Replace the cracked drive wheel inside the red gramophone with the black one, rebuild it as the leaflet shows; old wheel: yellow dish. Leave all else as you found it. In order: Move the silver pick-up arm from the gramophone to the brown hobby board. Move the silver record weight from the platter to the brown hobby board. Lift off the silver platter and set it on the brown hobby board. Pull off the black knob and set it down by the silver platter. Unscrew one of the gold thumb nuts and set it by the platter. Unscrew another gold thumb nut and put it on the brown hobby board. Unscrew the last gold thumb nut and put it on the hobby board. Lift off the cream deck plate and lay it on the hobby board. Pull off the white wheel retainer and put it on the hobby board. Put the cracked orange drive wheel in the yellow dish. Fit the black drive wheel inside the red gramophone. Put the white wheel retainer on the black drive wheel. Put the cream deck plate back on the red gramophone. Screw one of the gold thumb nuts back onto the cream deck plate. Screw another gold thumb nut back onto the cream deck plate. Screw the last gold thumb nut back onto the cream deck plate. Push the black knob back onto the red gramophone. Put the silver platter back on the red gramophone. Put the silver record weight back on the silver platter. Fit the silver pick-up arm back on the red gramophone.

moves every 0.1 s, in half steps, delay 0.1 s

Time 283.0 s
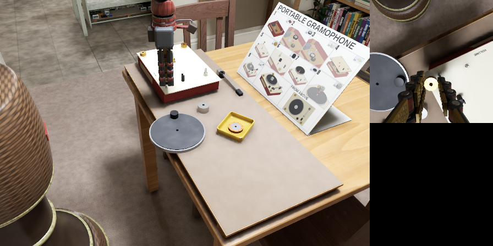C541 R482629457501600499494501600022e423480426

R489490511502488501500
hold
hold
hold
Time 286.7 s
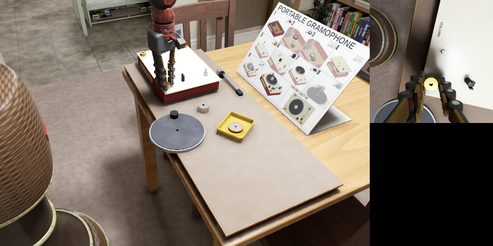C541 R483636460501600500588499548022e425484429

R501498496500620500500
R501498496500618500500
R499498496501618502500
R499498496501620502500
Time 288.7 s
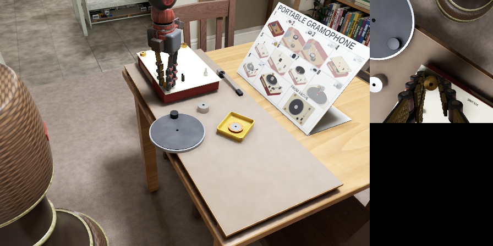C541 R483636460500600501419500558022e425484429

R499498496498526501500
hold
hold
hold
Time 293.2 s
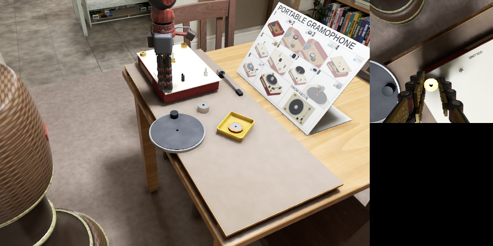C541 R482636460500600501512499599023e425485430

R501498496500622500500
R501498496500622500500
R501498496500622500500
R500498494498622501500
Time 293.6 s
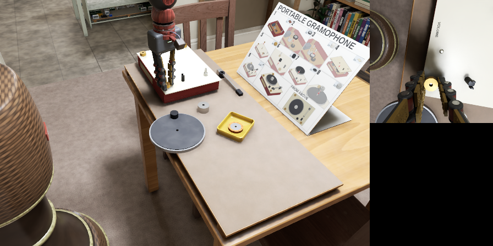C541 R483636461500600501585500553023e426485430

R500498494498622501500
R500498494498622501500
R498498494500622500500
R498496494500622500500
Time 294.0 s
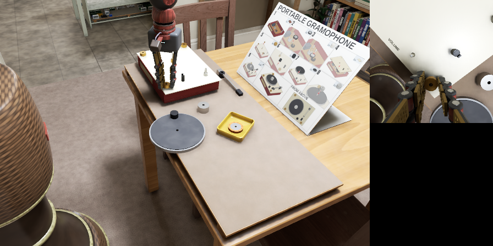C541 R483636460500600500595500468023e426485430

R498496494500622500500
R498496494498622501500
R498498494498622501500
R498498494500622500500
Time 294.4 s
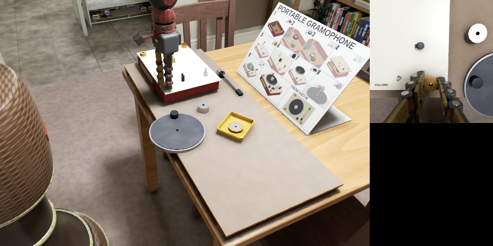C541 R483636460500600500535500406023e426485430

R496498495500622500500
R497496497500622500500
R497496497500622500500
R497496497500622500500
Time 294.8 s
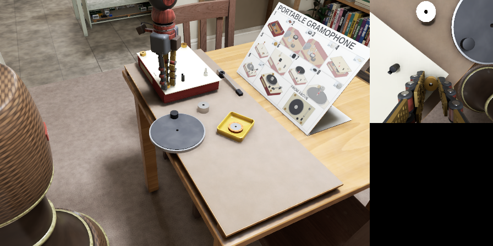C541 R483636460500600500450500414023e426485429

R497498497500620500500
R497498497500620500500
R497496497500620500500
R499496496500620500500
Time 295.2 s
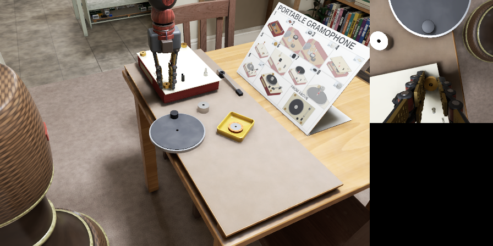C541 R483636460500600500401500485023e426484429

R499496496500620500500
R499496498500612500510
R499498496500572500508
R499498496500528500500
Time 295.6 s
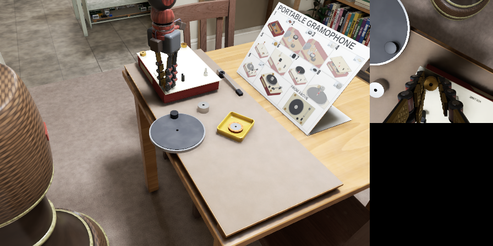C541 R482636460501600500424500565023e425484430

hold
hold
hold
hold
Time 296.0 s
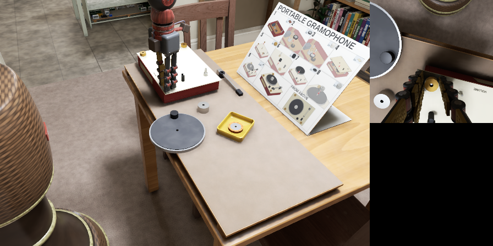C541 R482636460500600500433500574031e426485430

hold
R499496498500450500500
R499496498500402500500
R499496496500382500500
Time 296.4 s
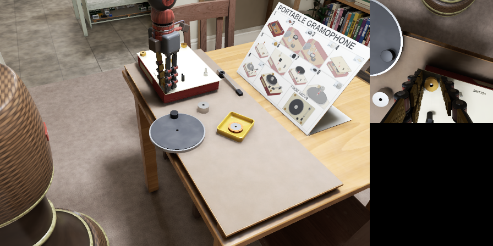C541 R483636460500600500417500556031e426485430

R499496496500380500500
R499496496500378500500
R499496498500380500500
R499498498500380500500
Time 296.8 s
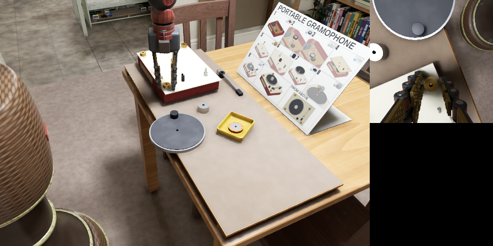C541 R483636460500600500404500471031e425484430

R501498498500380500500
R501496498501380502500
R501496498501380502500
R499496498502380499500
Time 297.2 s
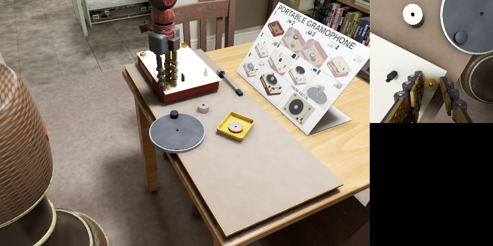C541 R483636460500600500452500413031e426485430

R499498498502380499500
R499496498500380500500
R499496498500380500500
R499496498500380500500
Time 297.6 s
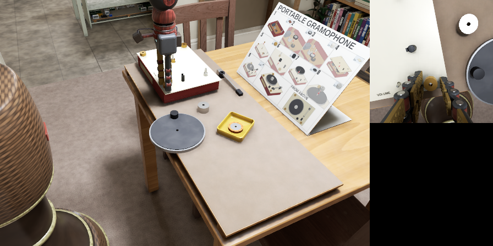C541 R483636460500600500547500412031e426485430

R499498498500380500500
R498498499502380499500
R498496499502380499500
R498496499502380499500
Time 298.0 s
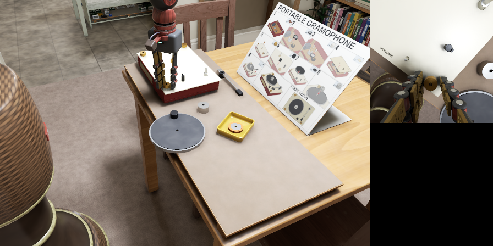C541 R483636460500600500595500470031e426485430

R498496499500378500500
R498498499499378498500
R499496498502380499500
R497496497500380500500
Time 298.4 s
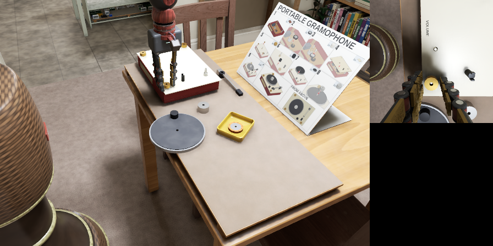C541 R483636460500600500583500555031e426485430

R499496496500380500500
R498498499500380500500
R498498499502388499488
R497496497502430499500
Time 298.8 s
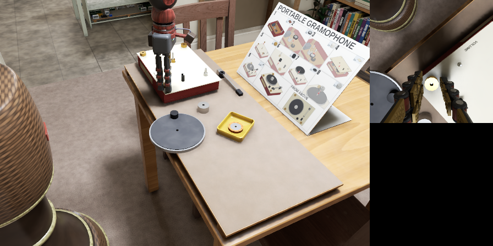C541 R483636460500600500510500600031e426485430

R499496496500474500500
hold
hold
hold
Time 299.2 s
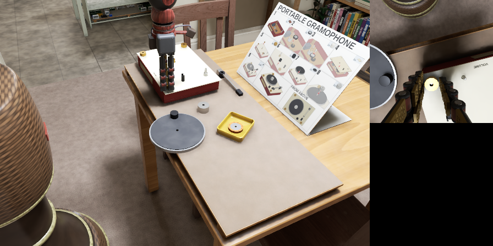C541 R483636460500600500478500598025e426485430

hold
hold
R499496496500508500495
R499496498500550500500
R499496498500594500500
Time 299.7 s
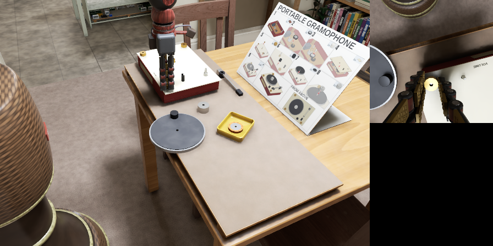C541 R483636460500600500485500599023e426485430

R499496498500616500500
R499496498500620500500
R501496496500620500500
R501496496500620500500
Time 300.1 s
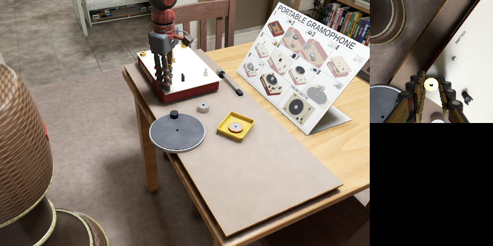C541 R483636460500600500563500577022e426485430

R501496496500620500500
R501496496500620500500
R501496496500620500500
R501496496498620501500
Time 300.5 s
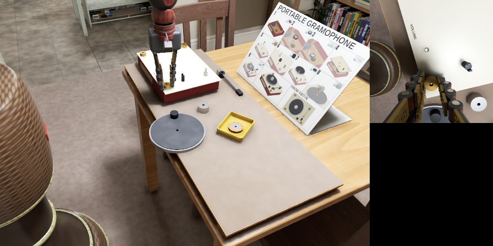C541 R483636460500600500599500511022e426485430

R501496496498620501500
R500496494500620500500
R498496494500620500500
R498496494500620500500
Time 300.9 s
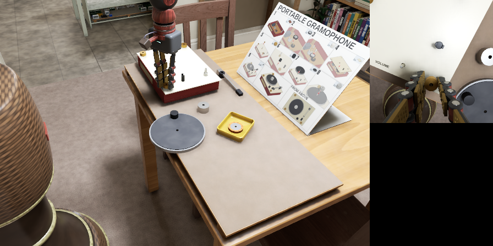C541 R483636460500600500572500430023e426485430

R498496494500620500500
R498496494500620500500
R498496494500620500500
R496496495500620500500
